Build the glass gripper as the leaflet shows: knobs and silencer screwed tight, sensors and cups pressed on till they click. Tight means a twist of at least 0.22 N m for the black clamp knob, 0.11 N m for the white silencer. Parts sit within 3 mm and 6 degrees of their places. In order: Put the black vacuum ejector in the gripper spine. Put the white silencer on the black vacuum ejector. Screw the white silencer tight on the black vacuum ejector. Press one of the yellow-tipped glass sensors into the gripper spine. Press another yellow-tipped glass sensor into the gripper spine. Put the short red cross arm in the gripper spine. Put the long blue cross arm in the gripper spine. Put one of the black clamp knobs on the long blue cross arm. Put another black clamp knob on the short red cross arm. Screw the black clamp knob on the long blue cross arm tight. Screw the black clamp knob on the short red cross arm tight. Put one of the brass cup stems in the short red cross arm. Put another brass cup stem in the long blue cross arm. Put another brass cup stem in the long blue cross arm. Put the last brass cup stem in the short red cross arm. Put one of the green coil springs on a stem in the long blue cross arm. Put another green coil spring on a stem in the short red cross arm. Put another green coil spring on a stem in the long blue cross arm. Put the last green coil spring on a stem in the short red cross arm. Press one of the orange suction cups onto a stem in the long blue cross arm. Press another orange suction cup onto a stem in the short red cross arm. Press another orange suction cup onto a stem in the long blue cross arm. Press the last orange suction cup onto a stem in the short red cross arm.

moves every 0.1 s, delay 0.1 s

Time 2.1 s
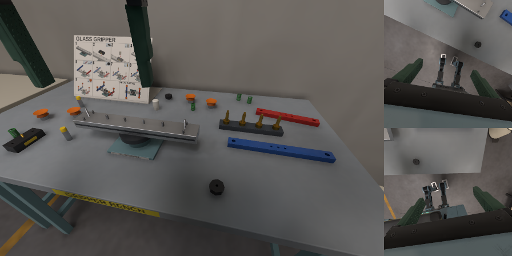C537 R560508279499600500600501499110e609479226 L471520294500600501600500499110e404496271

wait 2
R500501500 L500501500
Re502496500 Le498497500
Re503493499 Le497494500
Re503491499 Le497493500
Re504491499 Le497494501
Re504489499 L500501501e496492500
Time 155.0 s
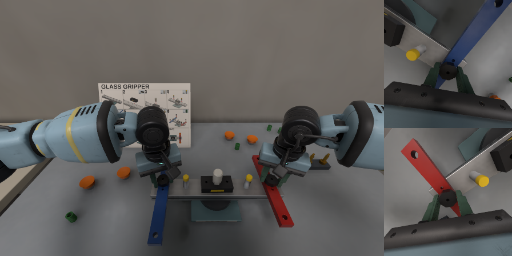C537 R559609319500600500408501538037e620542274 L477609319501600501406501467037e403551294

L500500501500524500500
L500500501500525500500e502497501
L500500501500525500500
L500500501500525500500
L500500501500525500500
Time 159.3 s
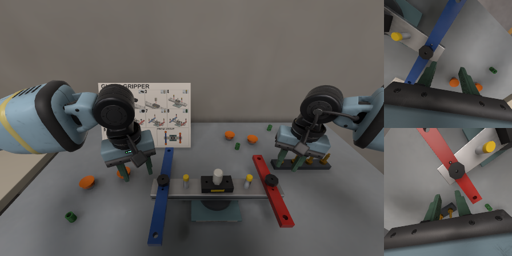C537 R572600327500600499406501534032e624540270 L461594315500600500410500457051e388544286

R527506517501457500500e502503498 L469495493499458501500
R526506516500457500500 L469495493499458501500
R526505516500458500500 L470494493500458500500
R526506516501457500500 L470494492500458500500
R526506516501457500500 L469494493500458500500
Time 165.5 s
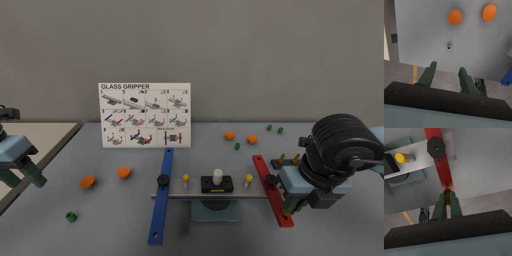C537 R558599295501600500600499499011e629541264 L403584303500600500600500499051e356543243

R500503499500499501500
R500503499
R500504499
R500504500
R500505500
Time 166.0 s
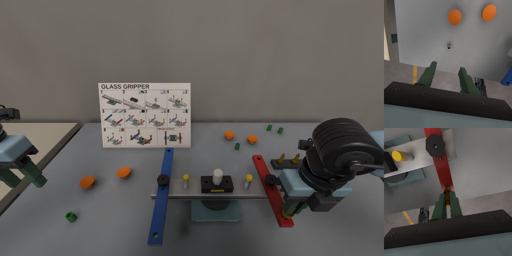C537 R558601294500600500600500500011e629542263 L403584303500600500600500499051e356543243

R500505500
R500505500
R500505500
R500505500
R500505500
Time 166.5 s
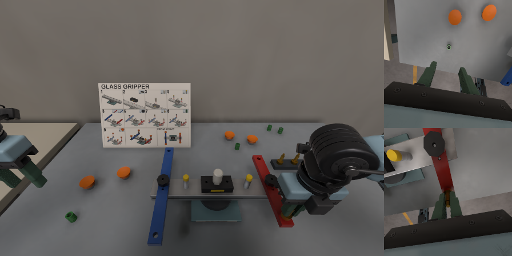C537 R558604294500600500600500500011e629544263 L403584303500600500600500499051e356543243

R500505500
R500504500
hold
R500500500
hold
hold
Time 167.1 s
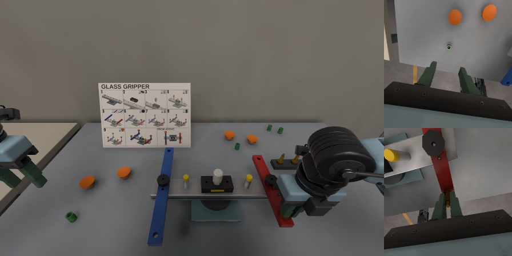C537 R558605294500600500600500500011e629544263 L403584303500600500600500499051e356543243

hold
hold
hold
R500500500500500500514
hold
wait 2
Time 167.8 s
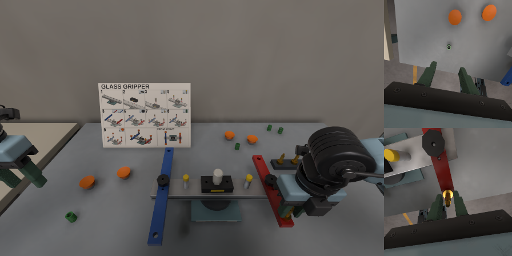C537 R558605294500600500600500500025e629544263 L403584303500600500600500499051e356543243

R501498500
R501483500
R501466501500501500500
R506464510500504500500
R515474520499507500507
R523492531499509500500
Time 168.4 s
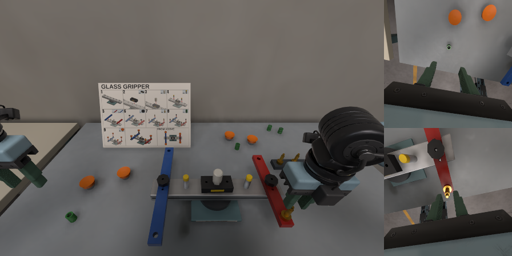C537 R560594296500600500600500497025e630541263 L403584303500600501600500499051e356543243

R529506538500510499500
R531513541500511499500e500504501
R530514541500511500500e499502502
R530514541501511500500
R531514541501511500500
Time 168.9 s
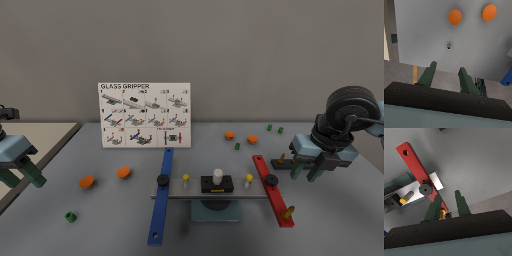C537 R574596315500600498598500478032e630541262 L403583303500600500600500499051e356543243

R531516541500512500500
R530515541500512499500
R530515541501512499500
R530515541501511500500
R531515542501511500500
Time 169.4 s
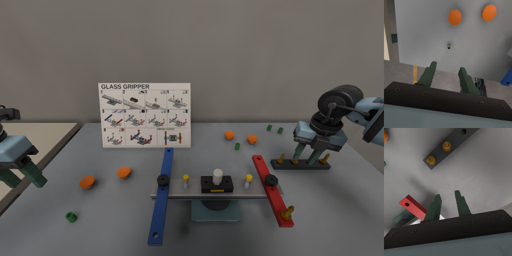C537 R591603337500600498591499458032e626545268 L403584303500600500600500499051e356543243

R530516540501511499500
R523516532501509499500
R515515522500507499500
R508510512
hold
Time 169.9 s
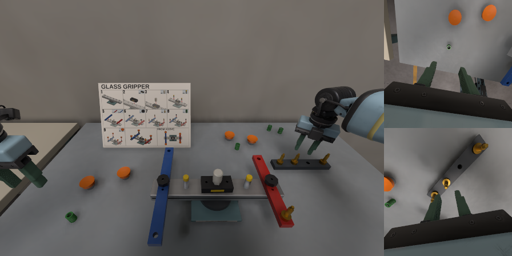C537 R605611355500600498582499442032e615549279 L403584303500600500600500499051e356543243

R500500501501500500500
hold
hold
hold
R499509502
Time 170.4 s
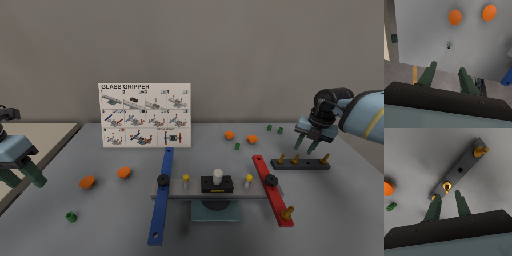C537 R605612356500600499581499442032e614550280 L403584303500600500600500499051e356543243

R499518502501500500500
R499524501
R500524501
R499521501
R500517500e497504502
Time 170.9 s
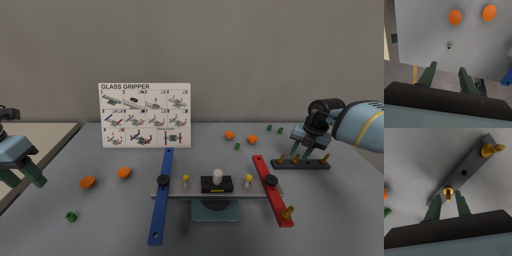C537 R605623357500600500581500442032e613554281 L403584303500600500600500499051e356543243

R500510500
hold
hold
R500500500500500500468
hold
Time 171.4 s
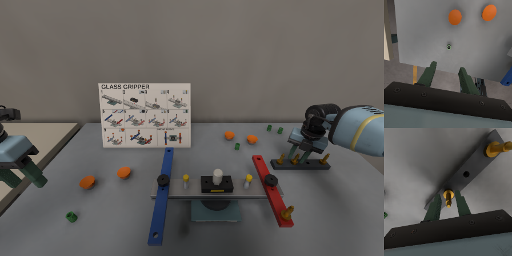C537 R605626357500600500581500442032e612556282 L403584303500600500600500499051e356543243

hold
hold
hold
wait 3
R500489500
R499476499
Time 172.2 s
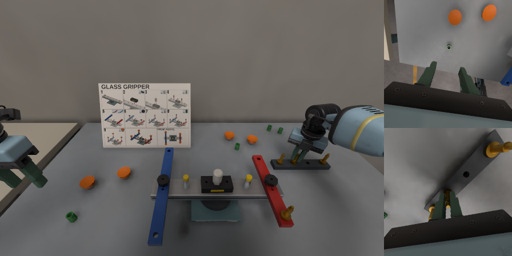C537 R605626357500600500581500442011e612556282 L403584303500600500600500499051e356543243

R494462496500499500500
R487455493500498500500
R476456487500497500500
R466462481499496500500
R459472477499494500500
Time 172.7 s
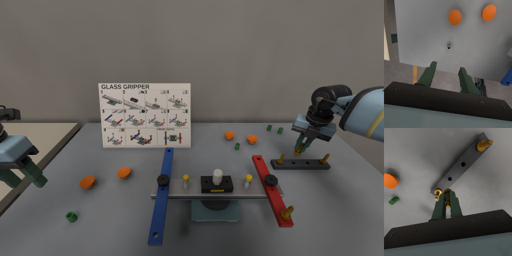C537 R599607354500600500583500444011e616547278 L403584303500600500600500499051e356543243

R455480475500494500500
R453485474500494500500
R451486474499493500500e497490502
R451486473499493501500e494490505
R451486473499493501500e492491506
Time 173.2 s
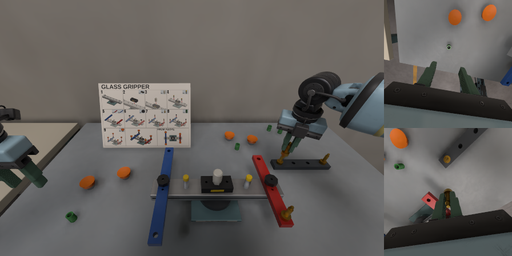C537 R575596340501600500589499454011e618541276 L403584303500600500600500499051e355543243

R451485473500493500500
R451486474500493500500
R452487474499494500500
R452487474499494501500
R451487473500493501500e477488514
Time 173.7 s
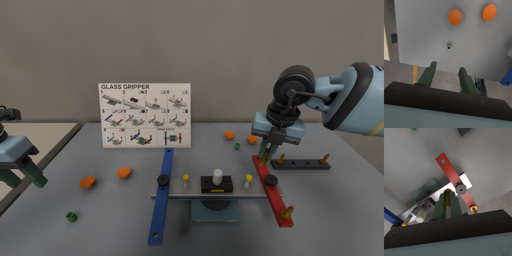C537 R549589326501600500594499465011e612537281 L403584303500600500600500499051e356543243

R451488473500493500500
R451489473500493500500
R451492473499493500500
R452500473499493500500
R452508473500494501500e463496514
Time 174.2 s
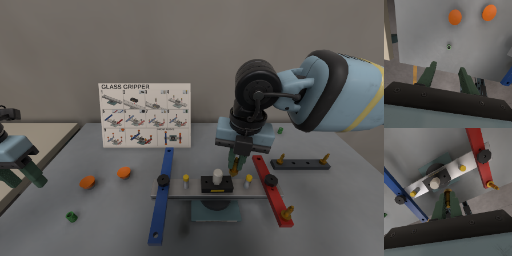C537 R523583312501600500597499477011e596531290 L403584303500600500600500499051e356543243

R452513474500494501500
R452514474500493500500
R452515474499493500500
R452514474500494501500
R452515474500494501500
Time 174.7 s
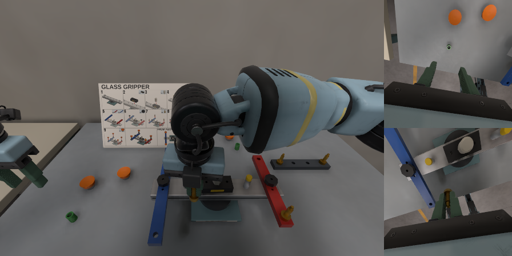C537 R497589298502600499599498489011e574532297 L403584303500600500600500499051e356543243

R455516474500494500500
R466518481500495500500
R479519489500497501500
R491513495
hold
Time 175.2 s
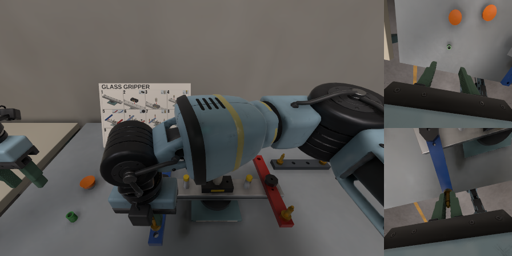C537 R477598286501600499600499499011e553537299 L403584303500600500600500499051e356543243

hold
hold
hold
R501501499e501497500
R501502498
R501503498
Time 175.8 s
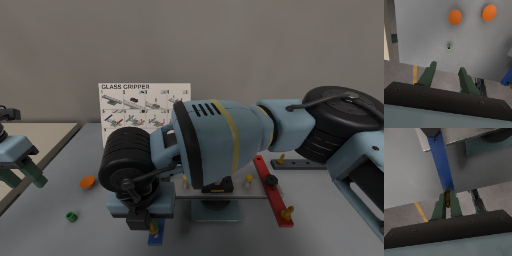C537 R476599286501600499600499499011e552537298 L403584303500600500600500499051e356543243

R500503498
R500504498
R500505499
R500505500
R500505500
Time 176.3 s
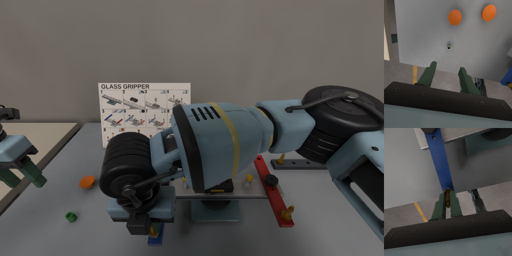C537 R476601285501600499600499499011e552538298 L403584303500600500600500499051e356543243

R500505500
R500505500
R500505500
R500505500
R500505500
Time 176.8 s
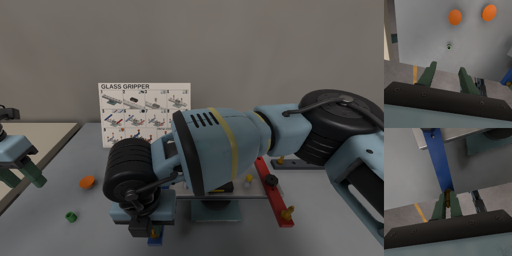C537 R476604285501600500600499499011e552539299 L403584303500600500600500499051e356543243

R500504500
R500503500
hold
R500500500
hold
hold
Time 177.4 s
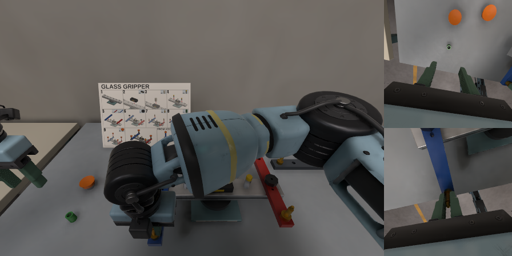C537 R476605285501600500600499499011e552540299 L403584303500600500600500499051e356543243

hold
hold
hold
R501500500500500500514
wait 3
R500497500
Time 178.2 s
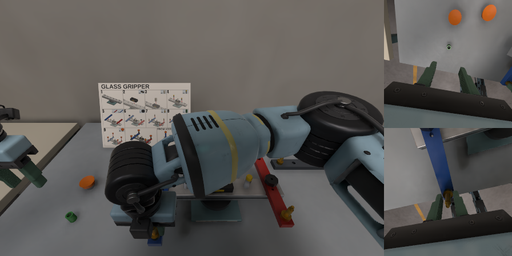C537 R476605285501600500600499499025e552540299 L403584303500600500600500499051e356543243

R500490500
R500482500501499500500
R500473500
R500471500
R500476500
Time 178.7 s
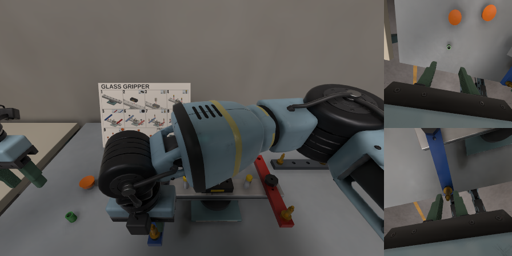C537 R476598285501600501600499500025e552536298 L403584303500600500600500499051e356543243

R500485500
R500493500
hold
hold
hold
B503497500
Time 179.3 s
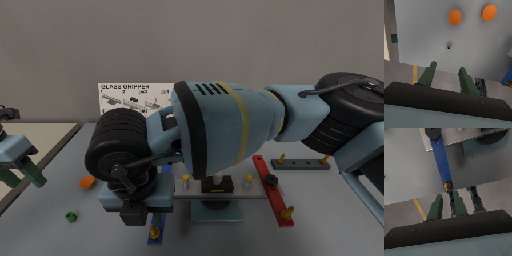C537 R476591285501600500600499499025e553532298 L403584303500600500600500499051e356543243

B507492500
R501500501 B511486500
B515482500
B519478500
B522474500
